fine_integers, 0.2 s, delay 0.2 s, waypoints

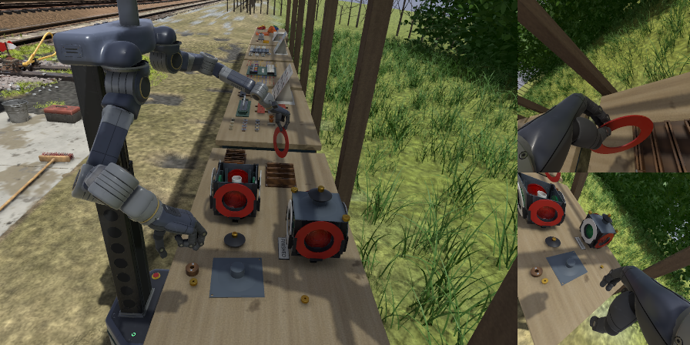R 294 -571 302, 0 0 -100, 87 50 0, 58, tips 15 10 124, 24 83 125, 6 83 125, -10 40 66, -21 39 59. L 585 404 231, 8 4 -100, -89 -45 -9, 0, tips 15 -41 123, 24 -51 125, 7 -52 125, -10 -43 56, -22 -42 51. Base. Camera 468 -1160 841, 1 87 -48, 100 2 5
29420,-57104,30151,-15761,-27166,23,5775,1469,1027,12424,2404,8297,12543,619,8306,12510,-1001,4042,6583,-2127,3888,5933,58497,40400,23131,-26075,16100,-799,0,1517,-4093,12301,2417,-5128,12520,651,-5187,12461,-1044,-4261,5558,-2207,-4222,5091,0,0,0

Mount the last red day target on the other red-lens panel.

29442,-57203,30142,-15788,-27194,116,5721,1475,1127,12429,2402,8314,12544,616,8312,12507,-1002,4016,6549,-2096,3887,5945,58047,39827,23571,-24690,18233,-879,0,2511,-9073,8270,1428,-2150,10620,294,-2481,10459,-972,-4216,5605,-2139,-4141,5158,-3,51,2
